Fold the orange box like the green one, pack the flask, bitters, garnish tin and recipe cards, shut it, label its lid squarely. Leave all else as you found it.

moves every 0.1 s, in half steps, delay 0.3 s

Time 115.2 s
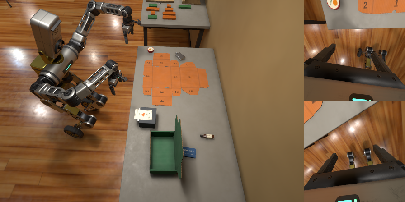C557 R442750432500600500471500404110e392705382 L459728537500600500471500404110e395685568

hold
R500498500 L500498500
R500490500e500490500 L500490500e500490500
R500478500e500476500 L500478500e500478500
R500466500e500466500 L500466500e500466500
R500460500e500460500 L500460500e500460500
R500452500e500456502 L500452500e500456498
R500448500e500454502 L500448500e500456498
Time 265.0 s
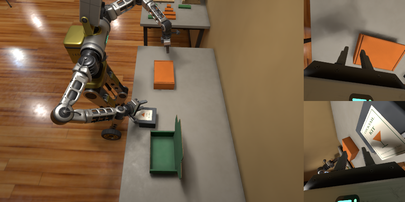C557 R489745395565549558461587470044e400678341 L533738515514599500499500400036e480663567

R413502429529522492500e398542595
R440502451519516493500e443520561
R477500479506508497500e479504523
hold
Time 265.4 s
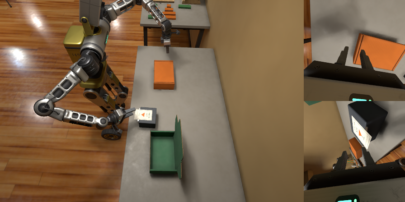C557 R469745379578531554465594498044e365692362 L533738515514599500499500400036e480663567

hold
hold
hold
R500504498500500502500
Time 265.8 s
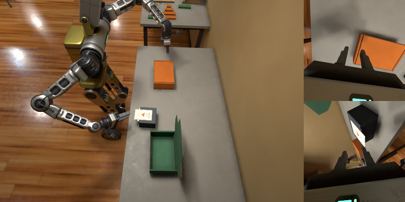C557 R466745377581528552466594502044e362693365 L533738515514599500499500400036e480663567

R497512492497502508500
R493524481492504513500
R488534470485506520500e503480490
R484544457478510527500e506470487
R481550445473514531500e513458478
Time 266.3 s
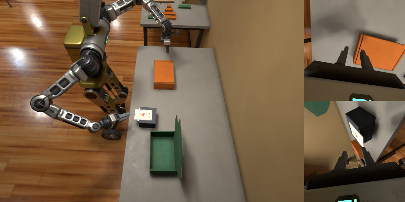C557 R466747375580533550461592500044e363691364 L533738515514599500499500400036e480663567

R479550430469516532500e518454474
R479544418463518531500e522448473
R482534409458520526500e528442470
R493520406455520518500e537444469
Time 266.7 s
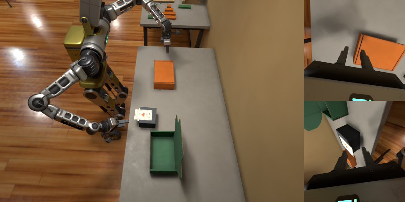C557 R462756366575555538444583490044e364685361 L533738515514599500499500400036e480663567

R506502412456516508500e545446468
R523486424458510496500
R536474442464504485500e557454470
R547468466473500478500e565458469
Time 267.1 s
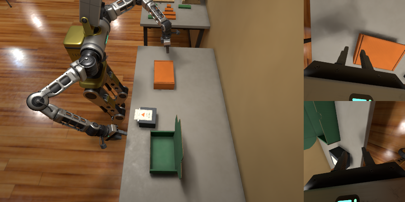C557 R460762346567574507429567476044e370674355 L533738515514599500499500400036e480663567

R553466493486494472500e567466471
R549472513498488471500e564476475
R542478532510484471500e560486478
R531484551520480474500e557494482
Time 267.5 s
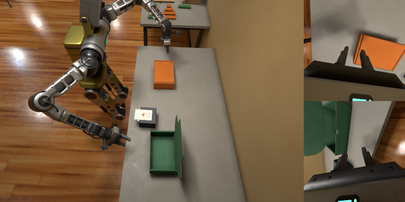C557 R470756336577563490439569461044e385663347 L533738515514599500499500400036e480663567

R521490568529474478500e555500483
R509494580539472483500e546506486
R498496587542470490500e544510488
R486498587543470496500e542514490
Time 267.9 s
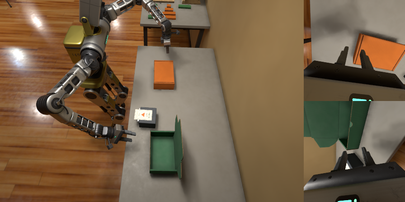C557 R476752344587549506457581462044e394661344 L533738515514599500499500400036e480663567

R476500582542472500500
R470500572540474504500
R469498560536478505500
R473498549529482506500
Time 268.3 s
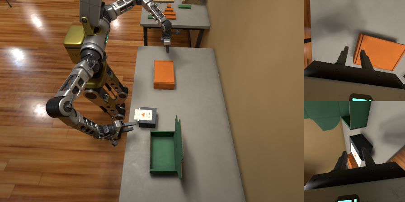C557 R475752363585536538469593481044e404663341 L533738515514599500499500400036e480663567

R479498535522486505500
R485498522514490504500
R493498509506496501500
hold
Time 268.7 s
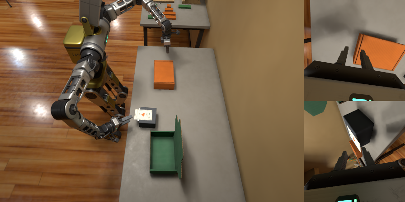C557 R468751376576527560466594501044e408667340 L533738515514599500499500400036e480663567

hold
R502502500
R516510512
R531520525
R536522529
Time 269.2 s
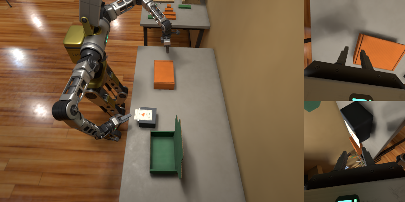C557 R467751377574525562466594503044e409667340 L533738515514599500499500400036e480663567

R534518529
R529514524
R523510521
R514506512
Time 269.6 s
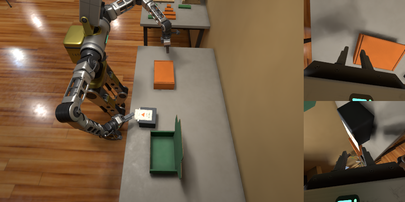C557 R474755382575525562466594503044e412673339 L533738515514599500499500400036e480663567

hold
hold
hold
R500500500500500500496
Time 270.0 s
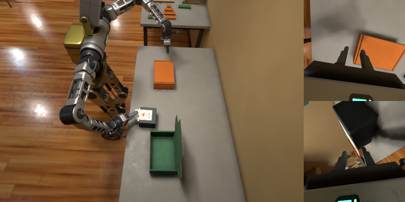C557 R478757386574525562466594503044e413676339 L533738515514599500499500400036e480663567

hold
R500500500500498500496
hold
R500500500500500500496
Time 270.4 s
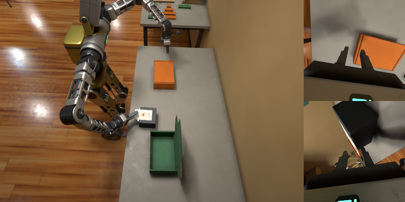C557 R478757385575525562466594502040e413676339 L533738515514599500499500400036e480663567

hold
R500500500500500500496
hold
R500500500500500500496
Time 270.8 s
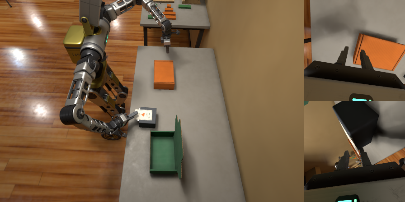C557 R478757385574525562466594502032e413676339 L533738515514599500499500400036e480663567

hold
R500500500500500500496
hold
R500500500500500500496
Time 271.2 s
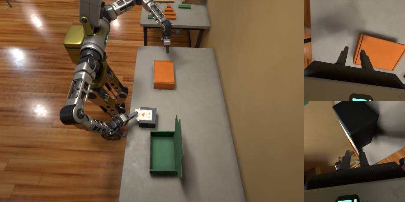C557 R478757385574525562466594502024e413676339 L533738515514599500499500400036e480663567

hold
R500500500500500500496
hold
R500500500500500500497
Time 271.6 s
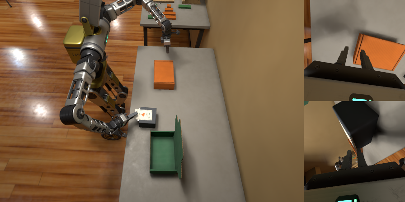C557 R478757385574525562466594502016e413676339 L533738515514599500499500400036e480663567

hold
R500500500500500500497
hold
R500500500500500500497
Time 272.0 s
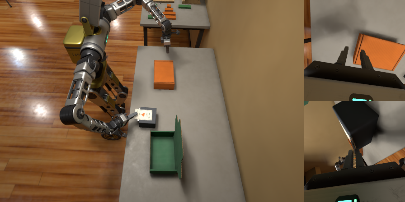C557 R478757385574525562466594502009e413676339 L533738515514599500499500400036e480663567

hold
R500494500
R500482500
R500470500
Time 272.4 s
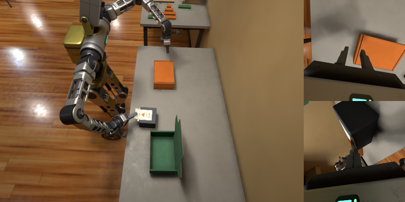C557 R478756385574525562466594502000e413676339 L533738515514599500499500400036e480663567

R498466500
R498456500
R498444498
R498438500
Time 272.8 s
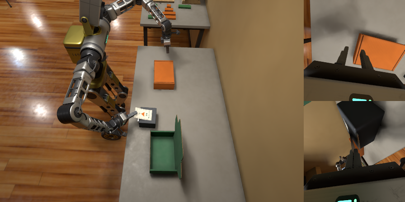C557 R478751385574526562466594502000e411671339 L533738515514599500499500400036e480663567

R497440504
R510454528
R527474564
R540490592500498500500
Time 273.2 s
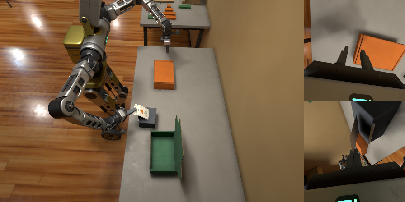C557 R477740385574526562466594502000e407663340 L533738515514599500499500400036e480663567

R546498605
R546500607500498500500
R544500605
R542502601500498500500
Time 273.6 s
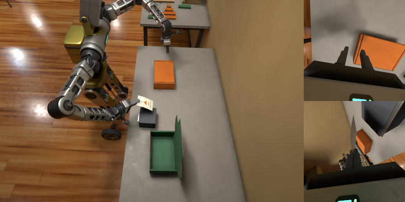C557 R484735400574526562466594502000e406663341 L533738515514599500499500400036e480663567

R541504599
R539504596500498500500
R543502599
R546502603
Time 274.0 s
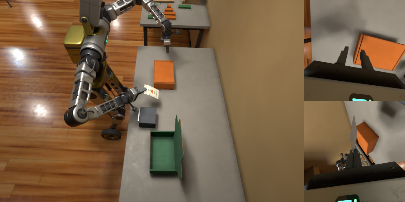C557 R495736425573525564466594502000e421683339 L533738515514599500499500400036e480663567

R547504610498498502500
R547504610
R545502609498498500500
R545502609500498500500e603534585
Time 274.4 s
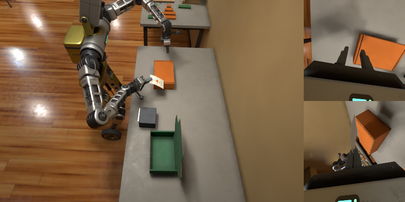C557 R504736448572525565466594501000e442700348 L533738515514599500499500400036e480663567

R545502609
R544502601500498500500
R528500562
R509500521
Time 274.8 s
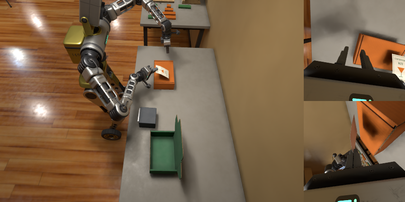C557 R513736469571525566466594501000e459707360 L533738515514599500499500400036e480663567

hold
hold
L500500500
hold
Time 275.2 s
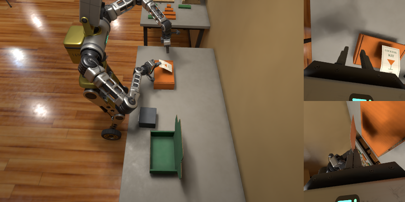C557 R518736480571525566466594500000e469709373 L533738515514599500499500400036e480663567

R500504500 L501500492
R500522502 L504506456
R499540504 L507512418
R496546501 L510514398
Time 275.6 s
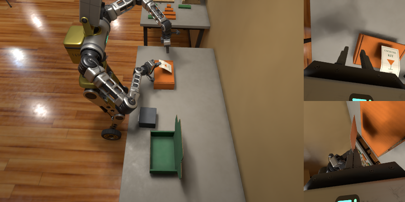C557 R518736480571525566466594500000e469709373 L533738515514599500499500400036e480663567

R492544501 L510516398
R488540502 L508524412500500502500e533512422
R488536500 L506536428499500506500
R488534500 L504550444501500510500
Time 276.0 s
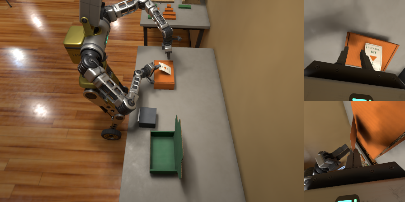C557 R518744480571525566466594500000e467714374 L535740497514599500499500400036e486664556

R490530501 L500558458500502512500
R494518499 L500550474499502510500
L500538486499500508500
R500500500 L501528494499500508500
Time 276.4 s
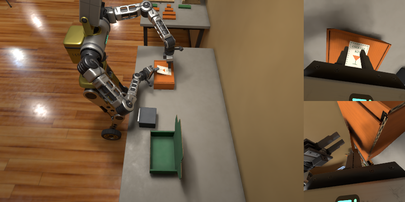C557 R515752481570525566466594500000e463719375 L536749483508600501499501400036e492670540

L500524500499500508500
L500514502
L500506500
L500504500
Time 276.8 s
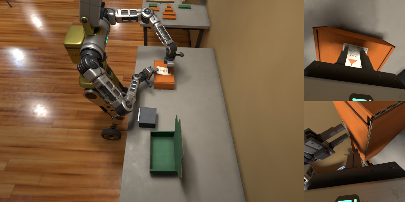C557 R514754480571525566466594500000e462721376 L536758480500600500499500400036e493678533

hold
R500500500500500500513
R500496500
R498494500
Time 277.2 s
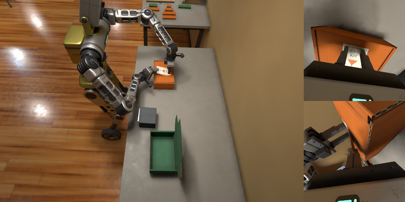C557 R514754480571525566466594500000e462721376 L536758480500600500499500400037e494678533

R496492499
R492490501
R482488499
R468488498500500502500
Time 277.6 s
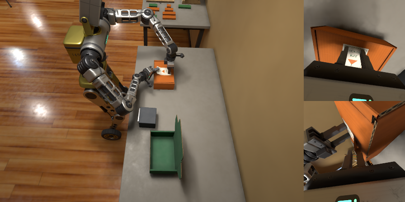C557 R515753481571525566466594500013e462720376 L536758480500600500499500400037e494678533

R462486485499500508500
R464484471500500516500
R478484458501500520500 L500498502500500498500
R488486454501500524500 L500492502
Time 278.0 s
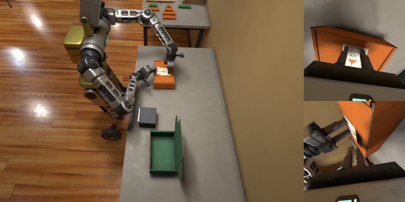C557 R509750480570526566465594500013e462720374 L536758480500600500499500400037e494678533

R491488452501500524500e504440458 L500486500501500496500
R490488454501500524500e523410465 L498484500501500496500
R492488456501500524500e540384477 L488488500
R494488455499500522500e538374487 L478494501500500498500
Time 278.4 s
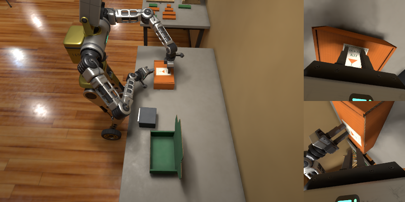C557 R505747471565537566450587500013e460712366 L536757480501600500499500400036e493678534

R494490455499500522500e524382489 L474498500
R492488454499500522500e509396493 L474496500
R495492467499500518500e501426494 L462496501e496482518
R498496486e501468496 L447496501498500498500
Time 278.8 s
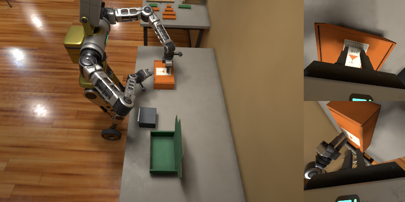C557 R503744461558547566437577501013e466690360 L532755480503600500499501400036e493675536

Re502494500 L453500502500500500500
L472512500499500504500
L490520501501500506500
L496524499501500506500
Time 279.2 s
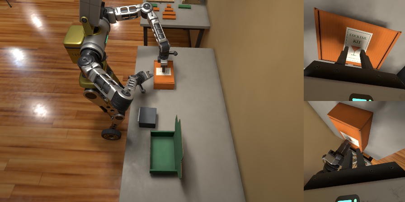C557 R502743456553553566429570501013e467675358 L523754480505600500499500400036e492672540

L498518500499500504500
hold
L500490500500500498500
L500474500501500494500
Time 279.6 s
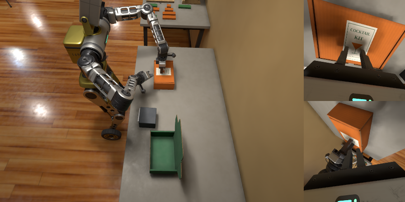C557 R502743456553553566429570501013e467675359 L521758480501600500499500400036e492674540

L502472500499500494500
R500500500
L500498500500500498500
hold
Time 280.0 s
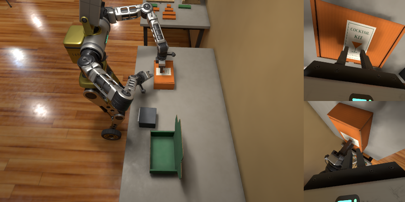C557 R502743456553553566429571501013e467675359 L521754480504600500499500400036e492672541

hold
R498496498500500500540 L500494502500500500540
R495476493500500500540e498468502 L494462511500500500540
R490454488500500500540e496432501 L486426526501500496526
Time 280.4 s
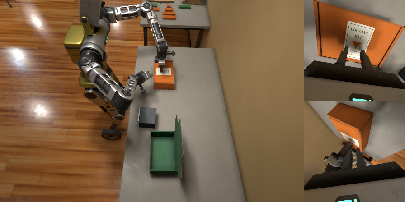C557 R502743456553553566429571501013e467675359 L521754480504600500499500400036e492671542

R488442486500500500534e490418503 L475418549499500492500
R488444486e483424504 L464430570499500492500
R493466491e488454502 L461438579501500490500
L463444574501500490500
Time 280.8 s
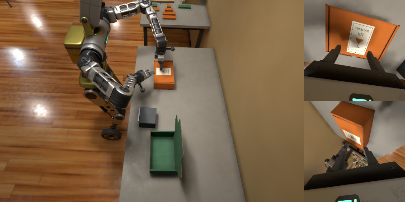C557 R500735453553553566429571501080e466664359 L518742486508600500499500400080e489663550

R500500500 L477464545
hold
hold
hold
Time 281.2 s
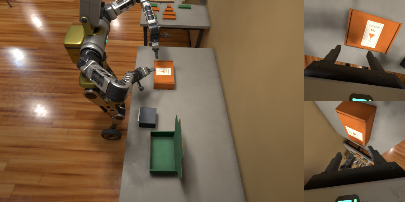C557 R499730452553553566429570501080e464658359 L511730500514599499499500400080e479657566

hold
hold
L500500500
hold
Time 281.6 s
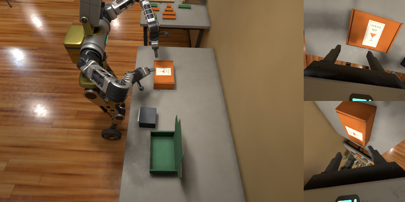C557 R499730452553553566429570501080e464657359 L511730500514599500499500400080e479657566

hold
hold
hold
hold
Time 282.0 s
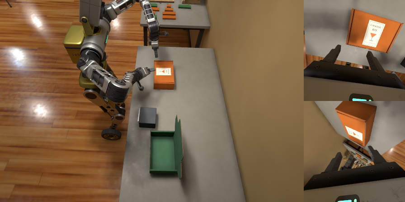C557 R499730452553553566429570501080e464658359 L511730500514599500499500400080e479657565

hold
hold
hold
hold
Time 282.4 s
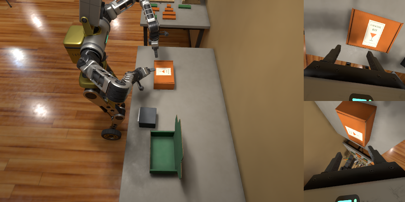C557 R499730452553553566429570501080e464658359 L511730500514599500499500400080e479657565

done
